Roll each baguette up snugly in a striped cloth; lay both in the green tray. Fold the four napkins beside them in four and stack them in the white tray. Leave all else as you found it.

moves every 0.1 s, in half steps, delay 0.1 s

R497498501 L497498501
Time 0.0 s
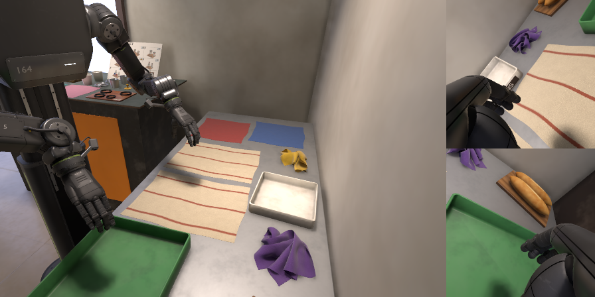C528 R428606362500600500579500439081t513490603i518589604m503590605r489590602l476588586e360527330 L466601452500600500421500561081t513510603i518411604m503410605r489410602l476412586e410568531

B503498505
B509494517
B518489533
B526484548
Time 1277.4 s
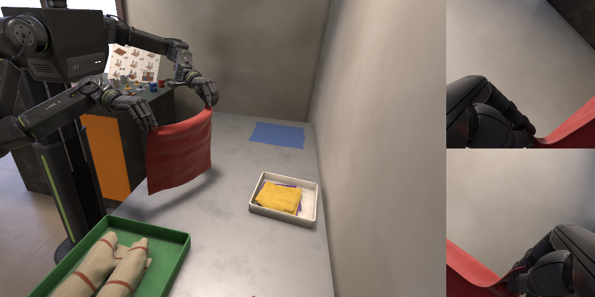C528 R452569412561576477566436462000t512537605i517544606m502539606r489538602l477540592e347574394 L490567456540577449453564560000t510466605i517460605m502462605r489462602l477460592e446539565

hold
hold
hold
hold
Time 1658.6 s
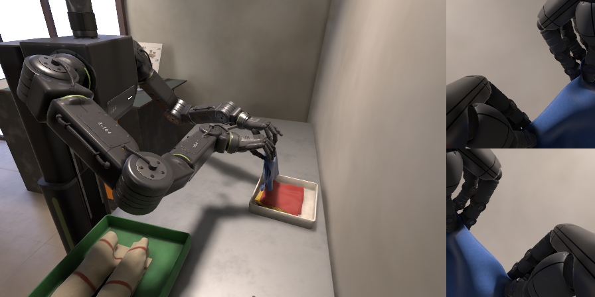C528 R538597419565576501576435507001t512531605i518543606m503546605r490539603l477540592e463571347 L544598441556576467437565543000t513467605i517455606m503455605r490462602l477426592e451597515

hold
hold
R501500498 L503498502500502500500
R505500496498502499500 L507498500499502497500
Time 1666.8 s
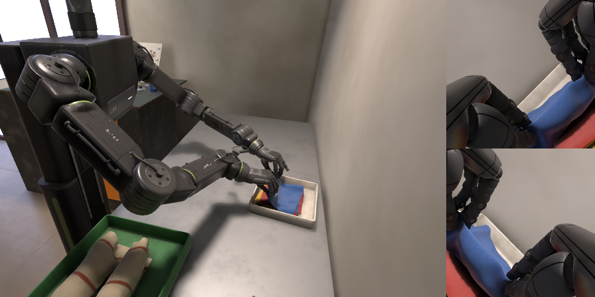C528 R543629417547589501588454494000t512531605i518543606m503545605r490539603l477540592e461581356 L551629438534588468430547555000t513467605i517455606m503455605r490462602l477426592e465587514

R497500498
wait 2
R497504498501500503500 L498502503502500504500
R497508498503500506500 L498506503503500506500
R495512497504500509500 L498508503506500510500
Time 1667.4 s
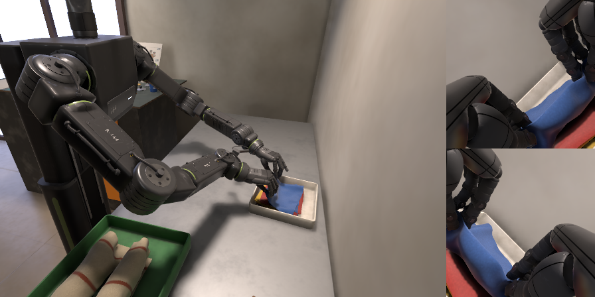C528 R543630417545589501589455494000t512531605i518543606m503545605r490539603l477540592e461581356 L551630439533589468430545555000t513467605i517455606m503455605r490462602l477426592e466587514

R495512497503500511500 L498510503506500510500
R497508498502500508500
R497504498
hold
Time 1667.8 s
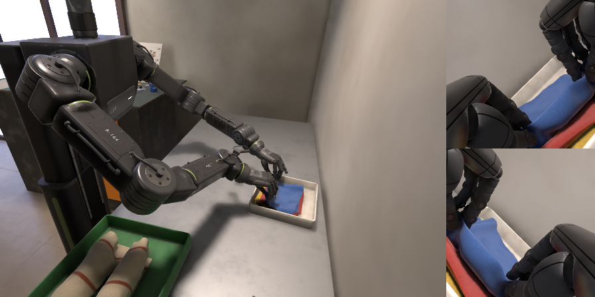C528 R542632417541591503591460493000t512531605i518543606m503545605r490539603l477540592e462581356 L551632439528591470427540556000t513467605i517455606m503455605r490462602l477426592e467585513

hold
hold
Rt503524490i498486494m501495498r500501500l499502500 Lt503478490i499515494m501505497r500498500l500501500
Rt502511495i499497498m501502499r499507500l498508501 Lt501490495i500505497m500499498r499493501l500507501
Rt501496499i499511501m501509500r499513500l498517501 Lt500506499i500493500m500491500r499484501l500513500
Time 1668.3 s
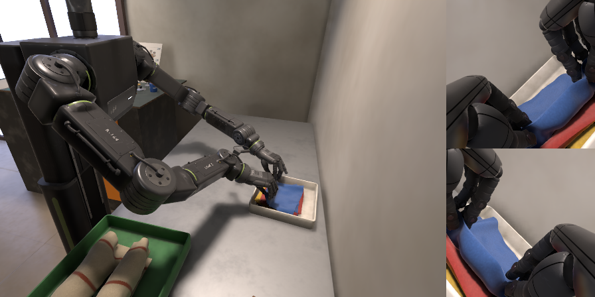C528 R542632417540592503592460493000t512531605i520542606m503546605r490539602l477541592e462581357 L551632439527592471427540556000t513467605i518455606m503454605r490461602l477427592e467585513

Rt501490499i499514500m500510500r500515501l500516500 Lt500511500i500489499m500489500r499485500l501511499
Rt500487501i499513499m500509501r501509499 Lt499514501i499488499r500492500l500505499
Rt500492501i499506499m500504501r501507499 Lt500508500i500493499r500495499l500502500
Rt500497500m500501500 Lt500503500i500498500r501497499l500502500
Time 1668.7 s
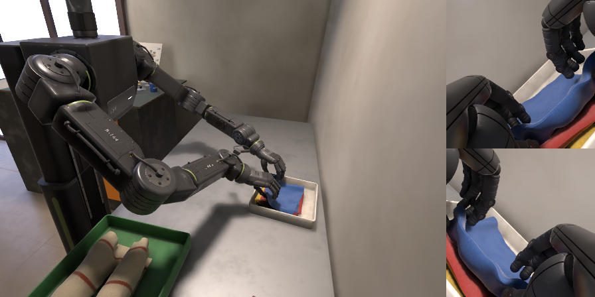C528 R542632417540592503592461493022t513523604i518557605m503557605r490554602l476558592e461581356 L551632439527592471427540556021t513477605i517444605m503444605r489446603l477439592e467585514

Ri500499500l501501500
hold
Lt500499500
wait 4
R498494499 L497494501
R498490499 L497490501
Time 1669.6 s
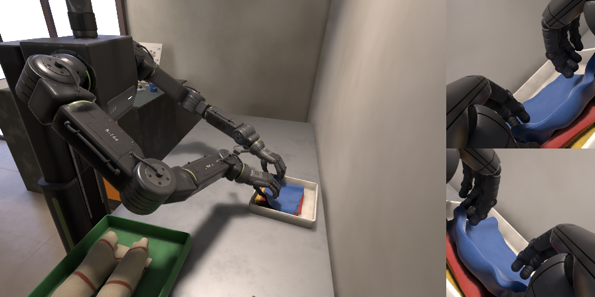C528 R542632417540592503592461493023t513521604i518557605m503557605r490558602l477559592e461581356 L551632439527592471427540556022t513478604i518443605m503443605r490443602l477441592e467585514

R497482501 L497482501
R497474501 L496474500
R497466501 L497466498
R497462501 L496462500
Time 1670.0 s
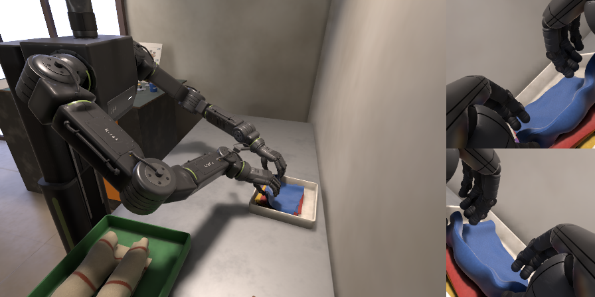C528 R542629417540592503592461493023t513521604i518557605m503557605r490558602l477559592e462580356 L551629439527592471427540556022t513478604i518443605m503443605r490443602l477441592e467584514

R496462500 L496462500
R496466500 L496466500
R496474500 L496472500
R497480501e508488498 L496480500
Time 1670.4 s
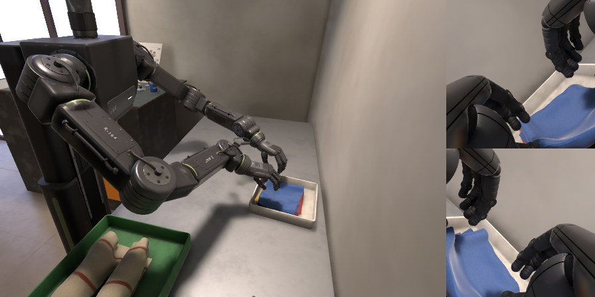C528 R542623417540592503592461493023t513521604i518557605m503557605r490558602l477559592e462578354 L550623439527592471427540556022t513478604i518443605m503443605r490443602l477441592e468583516

hold
L498494499
hold
hold
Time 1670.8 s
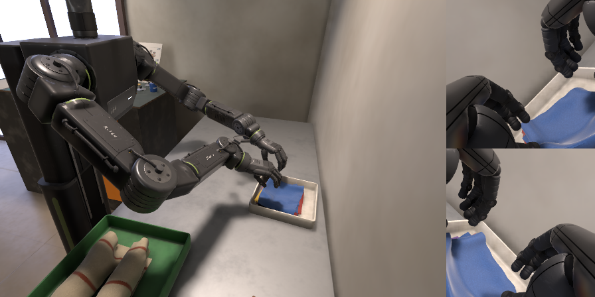C528 R542621417540592503592461493023t513521604i518557605m503557605r490558602l477559592e463577353 L550621439527592471427540556022t513478604i518443605m503443605r490443602l477441592e468583517

hold
R501500498t500504500i500495500m500495500r500496500l500495500 L501498498t500495500i500505500m500505500r500504500l500505500
R504500498501500503500 L504500498
R510500494t500504500i500495500m500495500r500496500l500495500 L509500493501500503500t500495500i500505500m500505500r500504500l500505500
R514500492501500503500t500503500i500495500m500495500r500496500l500494500 L514502492t500495500i500505500m500505500r500504500l500505500
R518502490501500503500t500503500i500495500m500495500r500496500l500494500 L518502490502500504500t500496500i500505500m500505500r500504500l500505500
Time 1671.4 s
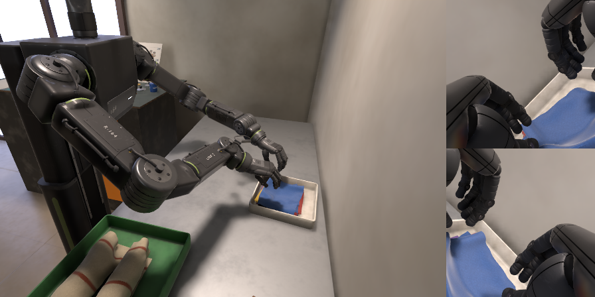C528 R542622417539592503592462493014t513525604i518552605m503552605r490554602l477554592e463577353 L551621439527592471427539556013t513473605i518448605m503448605r490447602l477446592e469582516

R519504488502500504500t500503500i500494500m500495500r500496500l500494500 L519502491502500504500t500496500i500506500m500505500r500504500l500505500
R520502489502500504500t500503500i500494500m500495500r500496500l500494500 L519502488502500504500t500495500i500506500m500505500r500504500l500506500
R520502489502500504500t499504501i500494500m500495500r500496500 L519502488502500504500t500495500i500506500m500505500r500504500l500505500
R520502489502500504500m500496500r500496500 L520502489t500495500m500504500r500504500
